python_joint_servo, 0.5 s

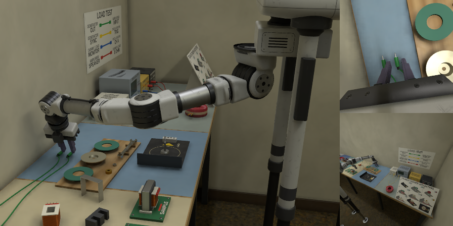R joints -37 80 89 59 -103 -78 73, 884 -17 33, -2 -40 -91, -100 5 0, 28. Torso joints 675. Base. Camera 308 1250 640, 15 -93 -33, -99 -16 1
arm.servo_j([-0.638, 1.388, 1.552, 1.038, -1.804, -1.360, 1.278])
arm.gripper.move(0.028)
torso.move(0.675)
base.move(0.000, 0.000, 0.000)

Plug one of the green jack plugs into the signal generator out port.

arm.servo_j([-0.631, 1.360, 1.554, 1.024, -1.784, -1.343, 1.291])
